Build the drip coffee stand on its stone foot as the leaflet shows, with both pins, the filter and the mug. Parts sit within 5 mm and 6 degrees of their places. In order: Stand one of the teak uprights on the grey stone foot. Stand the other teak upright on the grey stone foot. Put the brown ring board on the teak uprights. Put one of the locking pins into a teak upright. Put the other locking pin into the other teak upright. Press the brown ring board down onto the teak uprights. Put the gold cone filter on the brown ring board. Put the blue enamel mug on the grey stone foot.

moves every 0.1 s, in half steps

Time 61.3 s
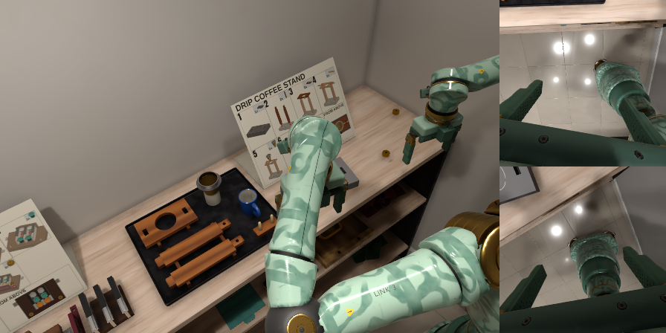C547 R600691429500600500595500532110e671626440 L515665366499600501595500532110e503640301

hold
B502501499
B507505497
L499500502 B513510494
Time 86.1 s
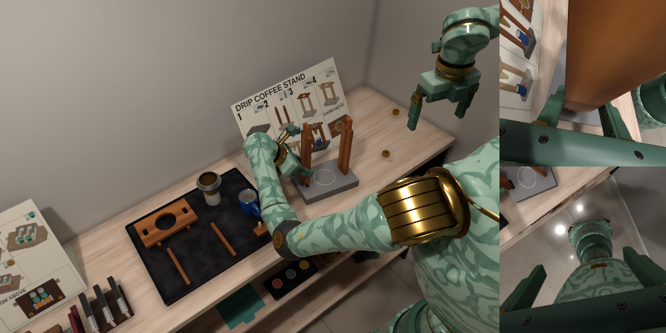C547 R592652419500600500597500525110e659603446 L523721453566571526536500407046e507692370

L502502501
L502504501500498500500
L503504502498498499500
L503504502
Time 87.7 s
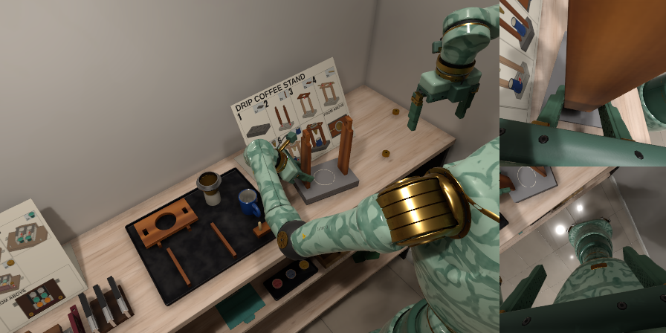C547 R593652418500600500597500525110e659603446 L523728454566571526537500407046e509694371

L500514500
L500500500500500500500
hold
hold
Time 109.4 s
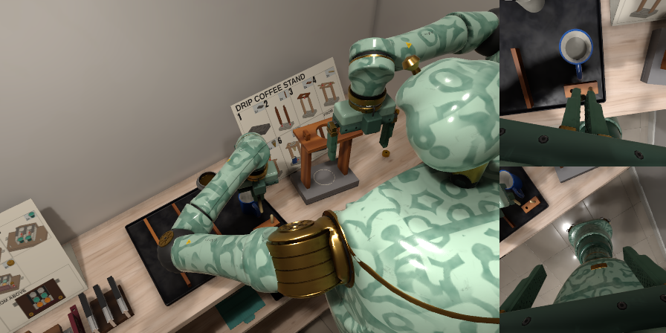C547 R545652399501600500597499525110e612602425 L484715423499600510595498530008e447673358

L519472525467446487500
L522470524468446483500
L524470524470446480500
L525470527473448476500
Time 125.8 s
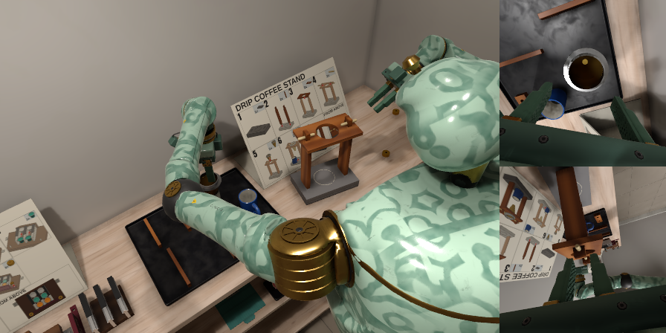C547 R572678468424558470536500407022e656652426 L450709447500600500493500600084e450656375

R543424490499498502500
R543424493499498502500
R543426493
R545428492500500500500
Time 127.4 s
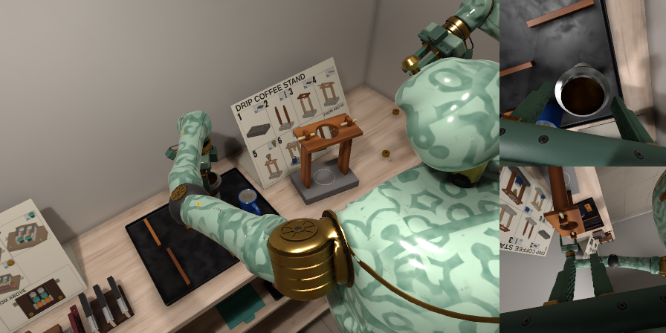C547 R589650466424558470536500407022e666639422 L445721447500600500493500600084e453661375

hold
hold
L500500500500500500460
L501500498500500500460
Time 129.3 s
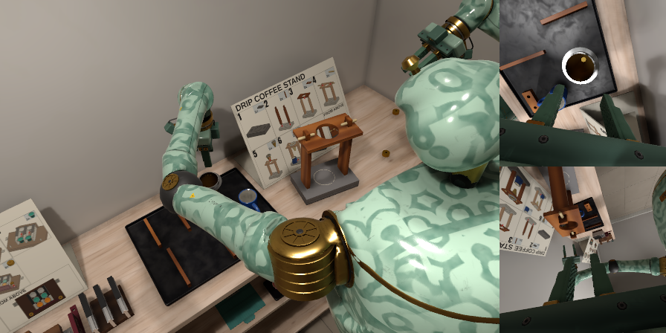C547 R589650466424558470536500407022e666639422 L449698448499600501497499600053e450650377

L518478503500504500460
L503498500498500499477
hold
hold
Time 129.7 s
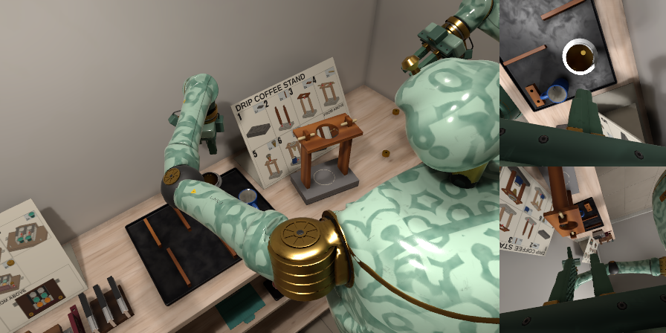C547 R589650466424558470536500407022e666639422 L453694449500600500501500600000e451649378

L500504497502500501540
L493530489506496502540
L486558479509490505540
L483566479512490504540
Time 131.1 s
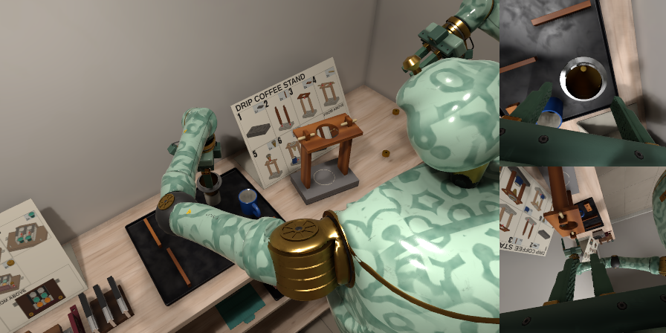C547 R589650466424558470536500407022e666639422 L447715446495600508494491599084e447660369

L489548504503500500500
L496528502
hold
hold
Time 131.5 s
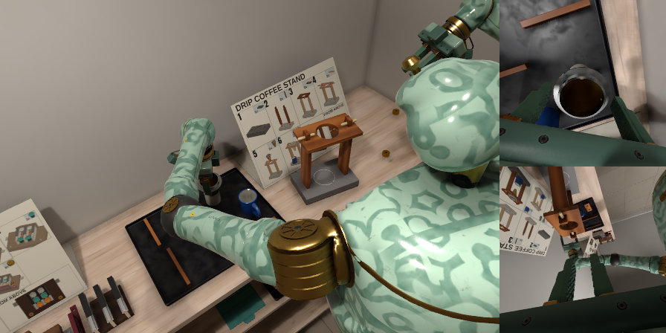C547 R589650466424558470536500407022e666639422 L445721446495599509494490599084e449663369

hold
hold
L501500498500498500460
L501500498500498500460
L500500500500500500460
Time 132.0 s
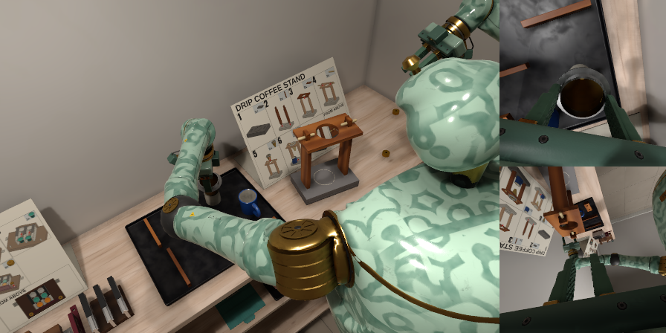C547 R589650466424558470536500407022e666639422 L445722446495599509493490599063e449663369

L500500500500500500490
L500500500500500500490
L500500500500500500490
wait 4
L500472500
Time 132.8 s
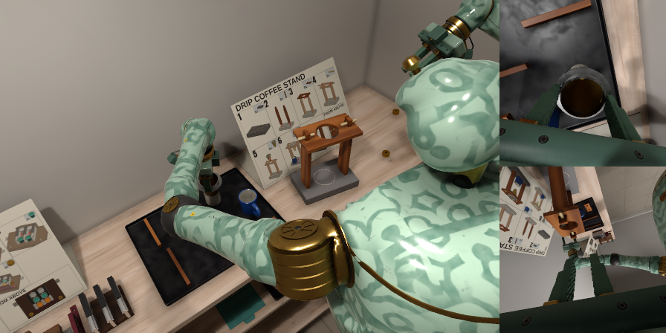C547 R589650466424558470536500407022e666639422 L445721446495599509493491599063e449663369

L500444500
L498430499
L504430498500502500500
L520424503500504500500
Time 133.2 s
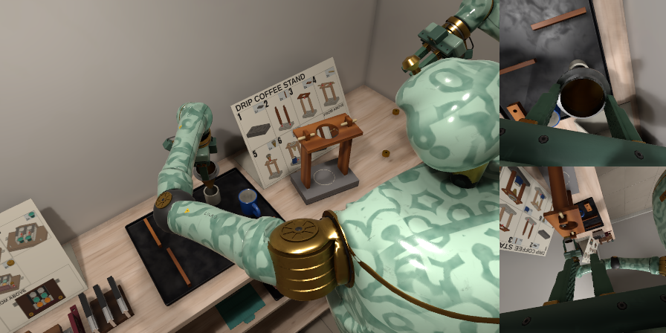C547 R589650466424558470536500407022e666639422 L446706446495599510494490599063e446658369

L541420509500510500500
L565428515500516500500
L582440518500518500500
L591446520498520499500
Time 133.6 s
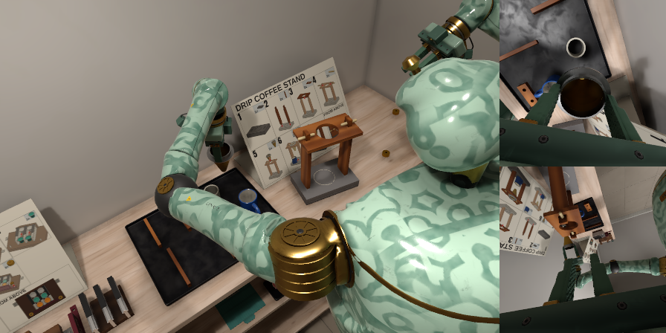C547 R589650466424558470536500407022e666639422 L458693450496599511504489599063e448651374

L596450519498522499500
L598454518498522499500
L596454516498522499500
L595452515497522498500
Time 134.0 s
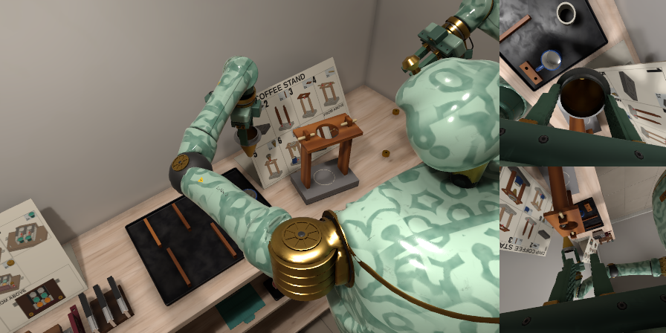C547 R589650466424558470536500407022e666639422 L482681455499600510522491597063e455645383

L594452512497522498500
L595454511497520498500e552474540
L595454511497520498500e558474540
L595452511496522499500e565466540
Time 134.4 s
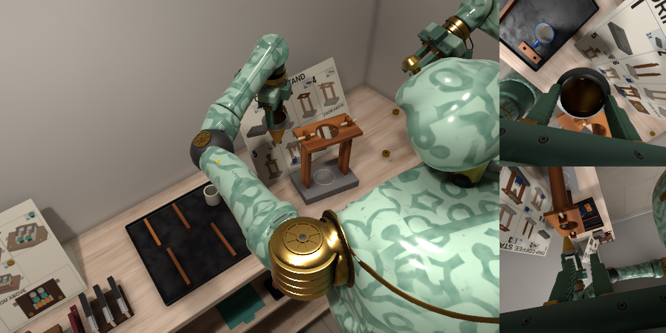C547 R589650466424558470536500407022e666639422 L503671458502600507537493592063e467639392

L595452508496522499500
L598454505496522499500
L597456502497522500500
L598464500497522500500
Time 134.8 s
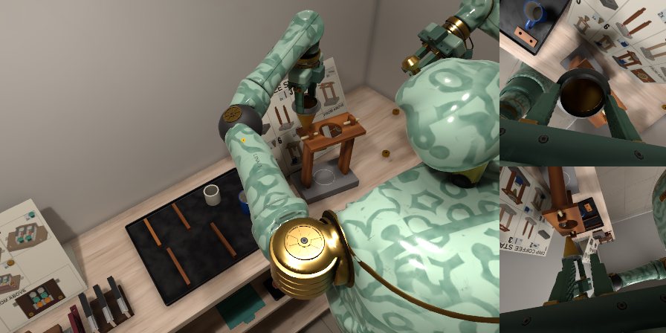C547 R589650466424558470536500407022e666639422 L524661459502600503553496585063e483630400

L597476499497522500500
L578504497497518500500e566502516
L552528495497512500500e541524509
L524526496
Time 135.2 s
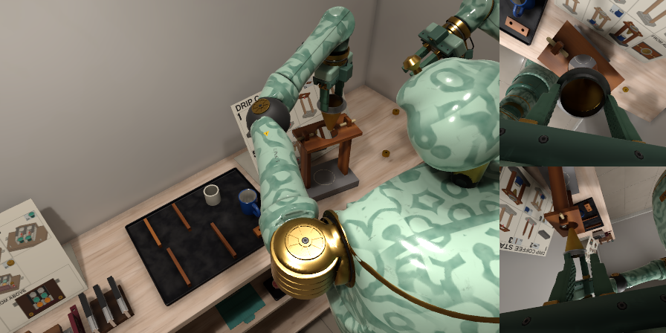C547 R589650466424558470536500407022e666639422 L539664459502600499562499578063e497629403

hold
L501500498
hold
hold
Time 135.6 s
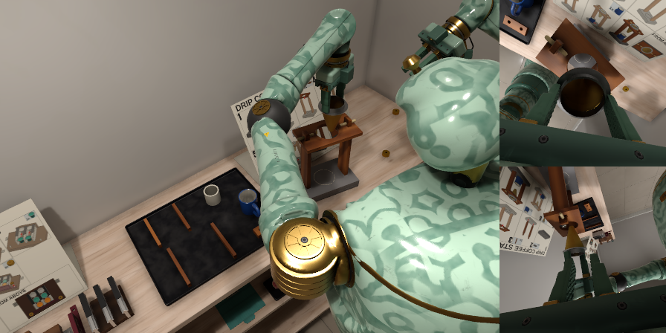C547 R589650466424558470536500407022e666639422 L540664459502600500562499578063e497630403

L489524504500502500500
L479552507
L486568505
L494572501
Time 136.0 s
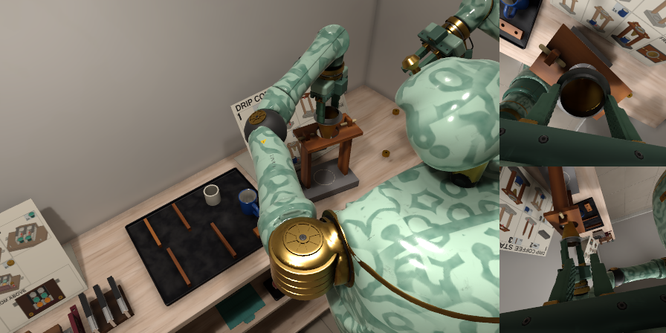C547 R589650466424558470536500407022e666639422 L537676460502600499563499578063e495637403

L501566498
L501554498
L501538498
L500524497
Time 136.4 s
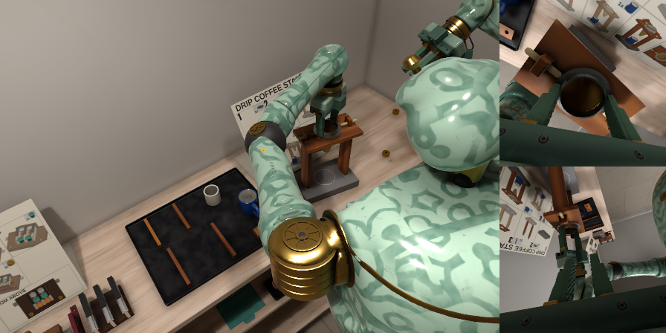C547 R589650466424558470536500407022e666639422 L537687460502600499563499578063e495644402

L498510499
hold
hold
hold
L500500500500500500522
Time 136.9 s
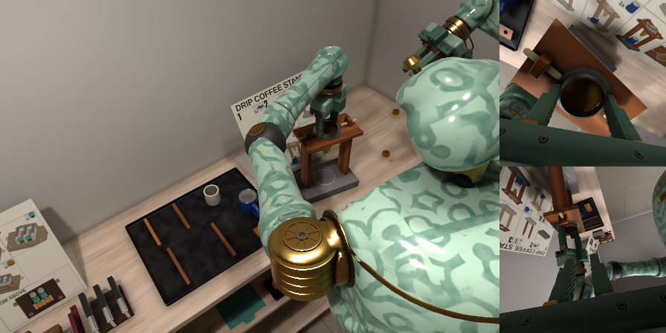C547 R589650466424558470536500407022e666639422 L537687460502600500563499578063e494645402

hold
hold
hold
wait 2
L500480497
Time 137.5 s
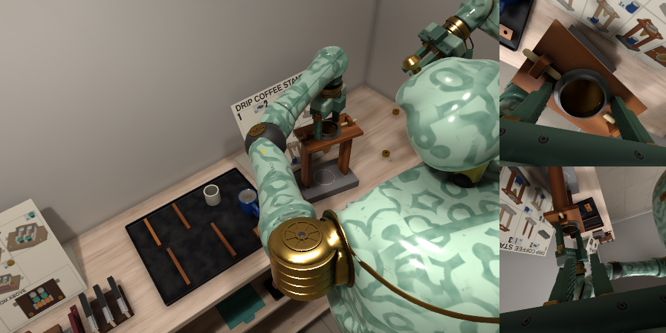C547 R589650466424558470536500407022e666639422 L537688460502600500563499578085e495645402

L498448499e500474503
L481434485503502502496
L453444463507506508500
L425470447509510512490
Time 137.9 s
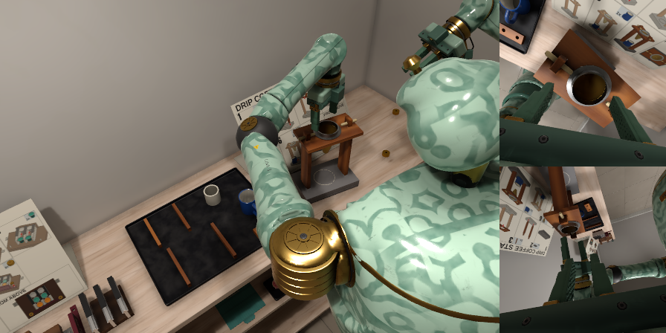C547 R589650466424558470536500407022e666639422 L532676457499600503564498576081e488639401

L414500438510510513500
L415528437510510513490e402530454
L421546439510512510500
L425556440508512509489
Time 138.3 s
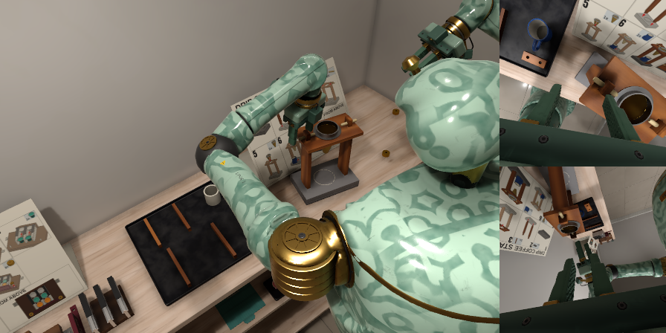C547 R589650466424558470536500407022e666639422 L515680444491599513571497571061e466644392

L430564440507512511500
L436570443509512512490e442562435
L440574443510512510500e450568428
L445576447510510510497e455566424
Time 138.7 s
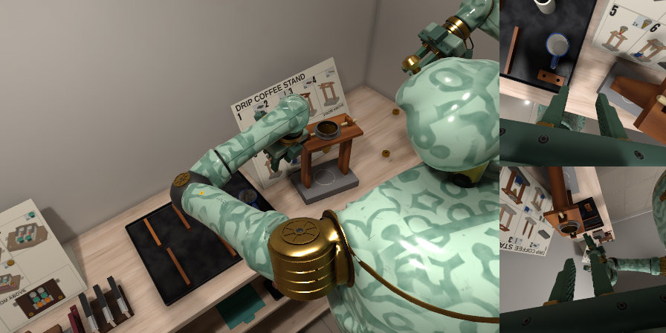C547 R589650466424558470536500407022e666639422 L500695431485597521577498564040e453657377

L448580450510510510500
L453584456511510509500
L455588463513510510500
L464586475511508509500
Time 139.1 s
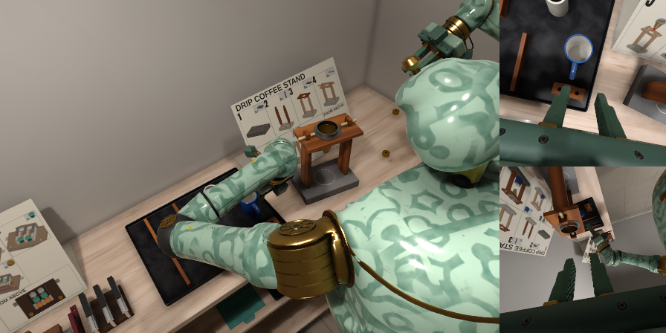C547 R589650466424558470536500407022e666639422 L489714422479593530582499558037e446670359

L472578491506504505500
L482556501503502502500
L493524502
L499504502
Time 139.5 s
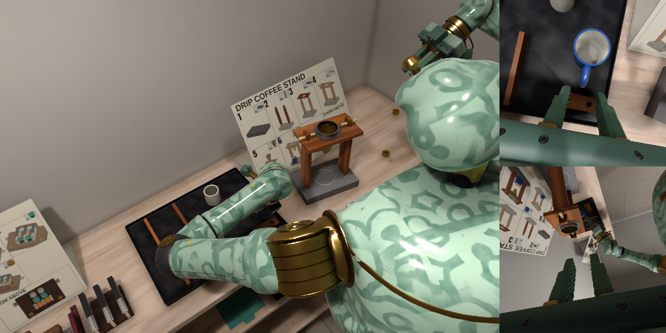C547 R589650466424558470536500407022e666639422 L485726421477591534583500556037e445675352

hold
hold
hold
L495520509
L490542520500498500500
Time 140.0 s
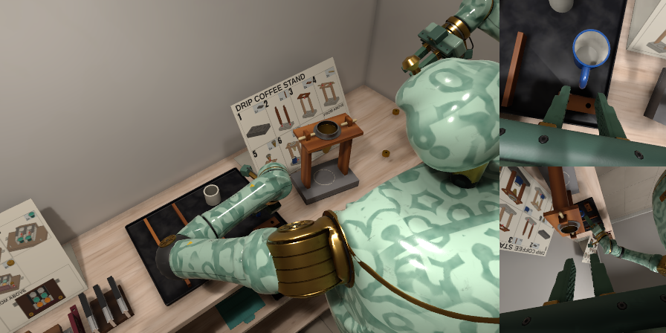C547 R589650466424558470536500407022e666639422 L485726421478591534583500556037e446676352

L488544519
L492536514
L494532511
L493530509
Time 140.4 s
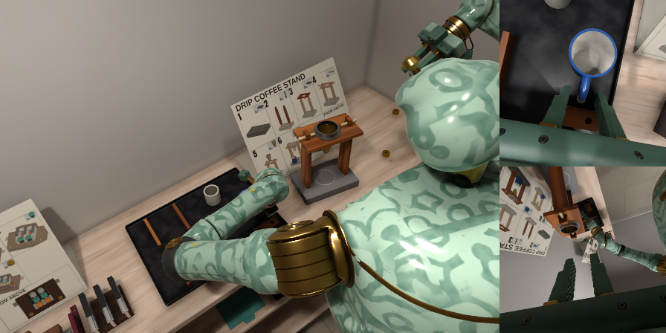C547 R589650466424558470536500407022e666639422 L482736425477592533583500557037e448679353

L495520506
hold
hold
L500498500502500501464
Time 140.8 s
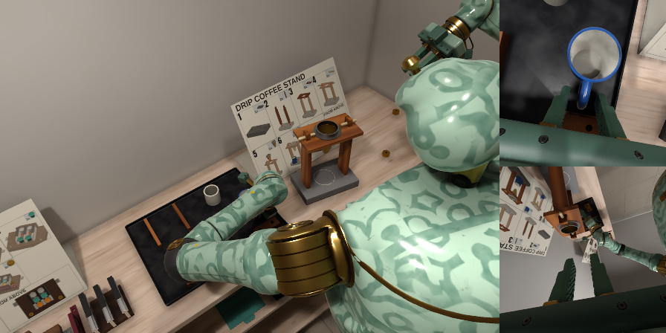C547 R589650466424558470536500407022e666639422 L481739426477591533583500556037e449680353

L500500500
hold
hold
hold
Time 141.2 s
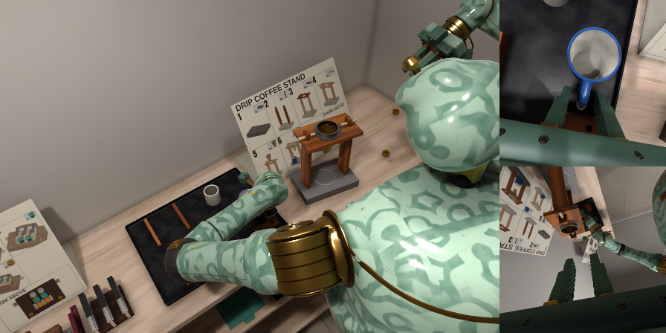C547 R589650466424558470536500407022e666639422 L481739426477591534583500556019e449680353

hold
hold
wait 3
L500472497
L505446494
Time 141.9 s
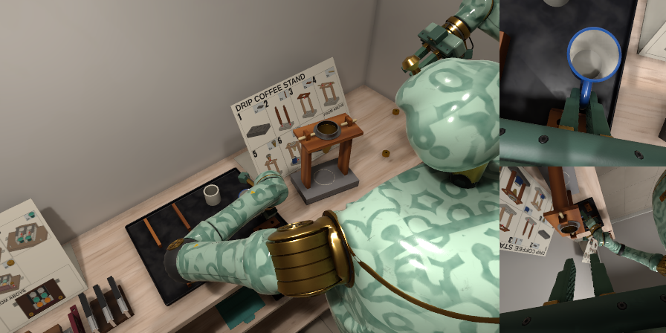C547 R589650466424558470536500407022e666639422 L482737426477591534583500556011e448679353

L534448479500502500500
L565466462500504500500
L587484459500508500500
L598498465501508498500
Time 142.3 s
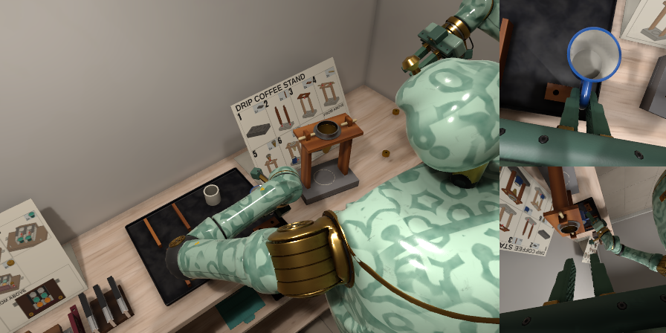C547 R589650465424558470536500407022e666639422 L494729420478591535584500554011e450680355

L604504477501508498500e553534539
L606504491500510500500
L607502509500512500500
L604502523502512501500
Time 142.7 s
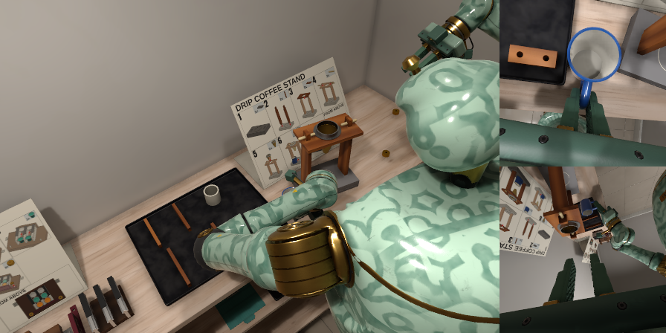C547 R589650466424558470536500407022e666639422 L517731418481591536588499547011e464688365

L599498539502510501500
L592494551500510500500
L582492567500512500500
L571492575501512498500e565478553
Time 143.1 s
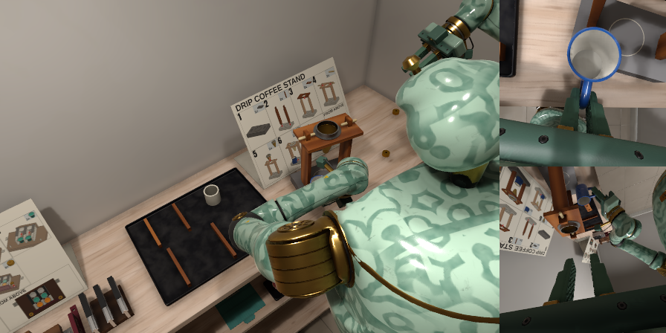C547 R589650466424558470536500407022e666639422 L537730430483591537591501540011e483690377

L545492576501510498500
L521492567501506498500
L507494541
L499496514
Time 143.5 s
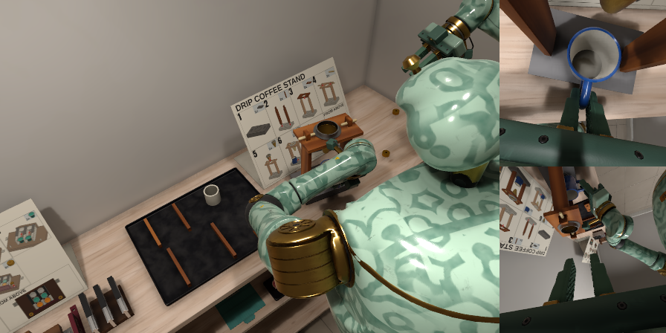C547 R589650466424558470536500407022e666639422 L544729443485592537593501536011e491685384

hold
hold
hold
hold
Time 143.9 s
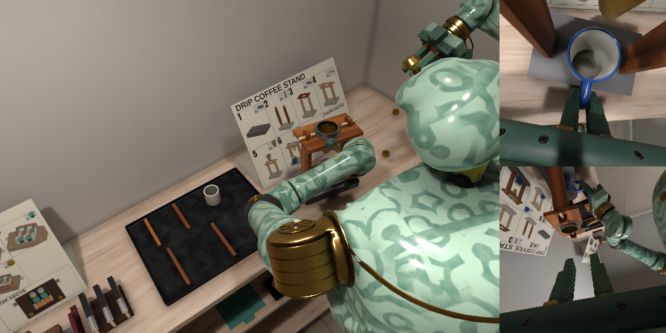C547 R589650466424558470536500407022e666639422 L543729443485591538593500536011e491685384

L492504519
L487510536
L489516530
L495520514
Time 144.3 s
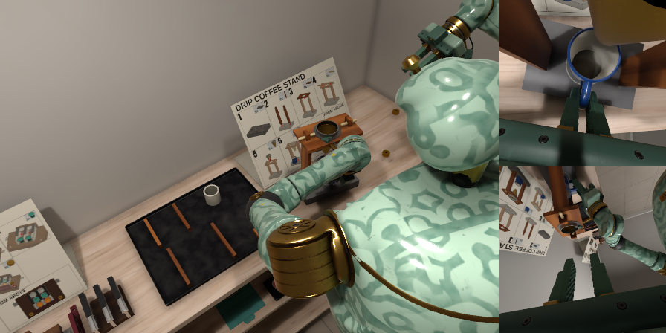C547 R589650466424558470536500407022e666639422 L541732449485591538593500536011e492684385

L499514502
hold
hold
hold
L500500500500500500500
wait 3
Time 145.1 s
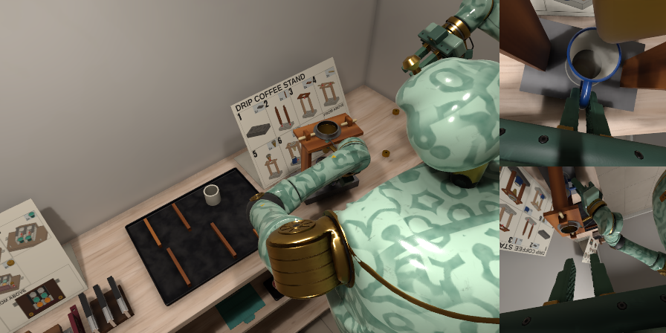C547 R589650465424558470536500407022e666639422 L541733449485591539593500536011e492684385

L500500500500500500525
L500500497
L500502497
hold
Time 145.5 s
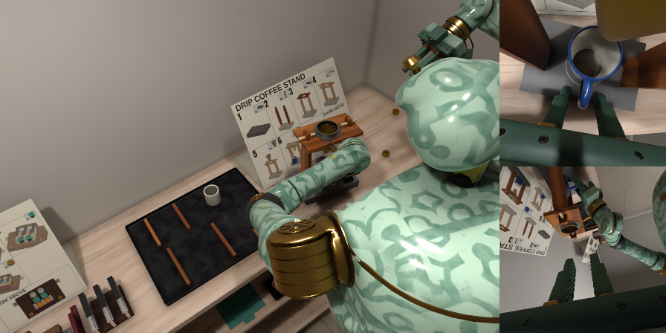C547 R589650466424558470536500407022e666639422 L541734449485591539593500536036e492684385

hold
hold
L503490492
L508468476
L513448464
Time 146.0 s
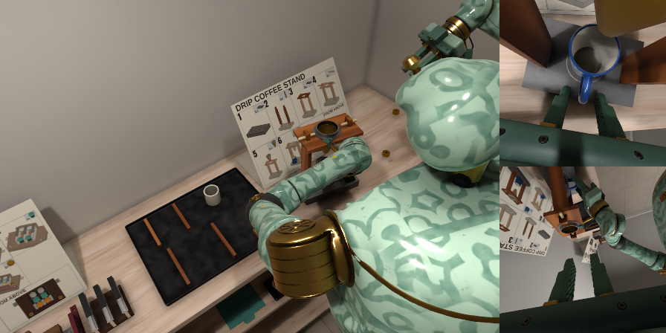C547 R589650466424558470536500407022e666639422 L542731447485591539593500536036e491685385

L510432467499500502500
L506422476
L506420482e500470523
L509438479499500502500e502474520
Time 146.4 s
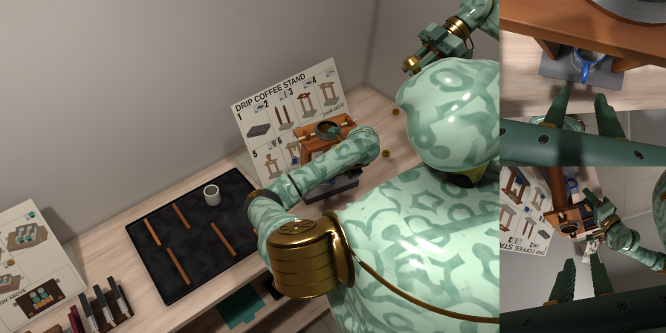C547 R589650466424558470536500407022e666639422 L544717441485591538593500536036e491681387

L515488468
L517530462498500499500
L515548461
L509540469
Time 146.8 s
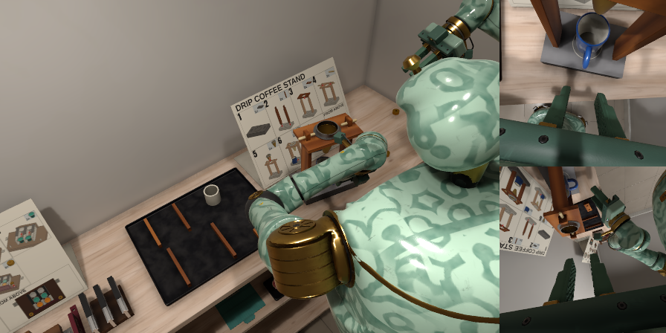C547 R589650466424558470536500407022e666639422 L548718434485591538594500535036e491684385

L505520484500498500500
hold
hold
L498500499
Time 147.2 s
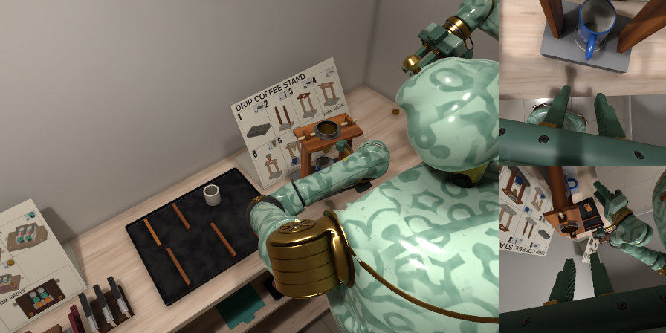C547 R589650466424558470536500407022e666639422 L548721432485591538593500536036e492686384

hold
hold
hold
hold
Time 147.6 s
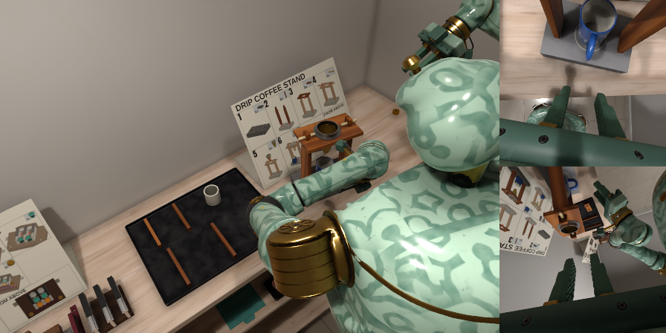C547 R589650466424558470536500407022e666639422 L548721432485591538593500536036e491686384

hold
hold
hold
hold
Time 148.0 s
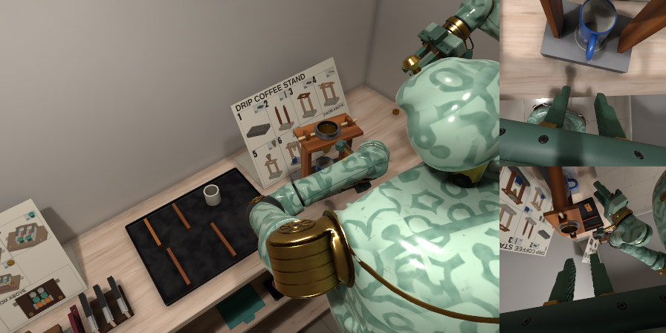C547 R589650466424558470536500407022e666639422 L548721432485591538593500536036e491686384

done
